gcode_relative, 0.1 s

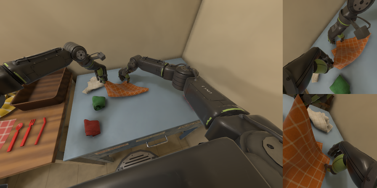R 655 -39 840, -1 1 -100, 72 69 0, 35, tips 15 22 124, 21 72 125, 4 72 125, -13 72 121, -27 75 109. L 570 86 947, -30 -1 -95, -87 41 27, 0, tips 14 -44 124, 21 -52 126, 5 -44 124, -13 -47 122, -27 -49 110. Base. Head -15 52. Camera 97 -19 1374, 59 -16 -79, -26 -97 0

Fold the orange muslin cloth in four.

T1 G91 G1 X-0.1 Y0.3 Z-1.2
T2 G91 G1 X0.0 Y0.0 Z0.0 A0.0 B0.0 C0.0 S0.2
